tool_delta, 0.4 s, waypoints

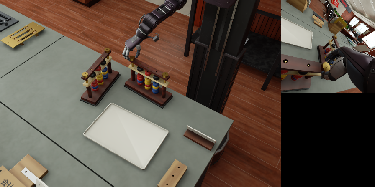R -50 867 1008, -5 100 -2, -91 -5 -42, 32, tips 12 17 104, 20 61 105, 5 62 105, -8 34 54, -18 32 48. Base. Camera 1061, -1 75 66, 100 1 0

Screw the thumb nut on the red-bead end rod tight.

R500501480504499499504t501498500i500502500m500502500r500499501l500500501
